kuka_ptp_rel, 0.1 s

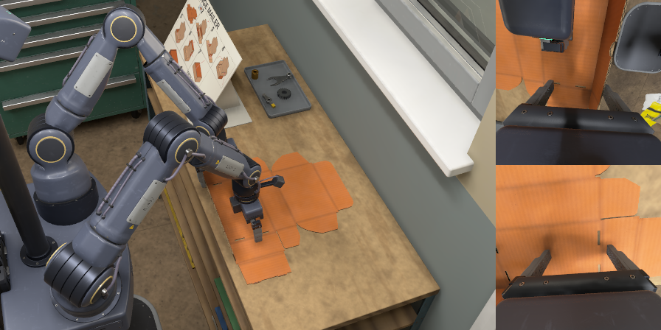R joints -36 63 -23 88 -1 33 26, 514 -15 836, 12 0 -99, -2 -100 0, 110. L joints -4 43 11 105 -48 40 -41, 472 121 887, 12 1 -99, -99 1 -12, 95. Torso joints 541. Base. Camera 123 -951 2210, 25 62 -75, 94 -34 3

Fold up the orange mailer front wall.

L: PTP_REL {A1 0.22, A2 1.64, A3 0.06, A4 -2.89, A5 0.78, A6 1.55, A7 -1.22}
L: GRIP(94.0)
